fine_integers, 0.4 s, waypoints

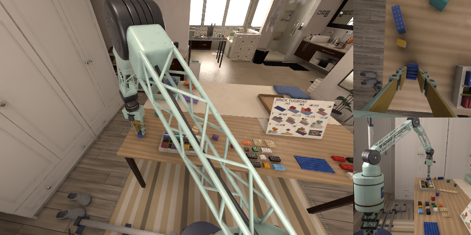R 654 593 54, 0 0 -100, -6 -100 0, 39. Base. Camera 63 221 783, 73 10 -67, 13 -99 0
65369,59280,5361,31363,-899,28,3875,0,0,0

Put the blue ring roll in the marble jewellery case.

64770,56175,10361,31285,-2615,67,113,2,54,-3
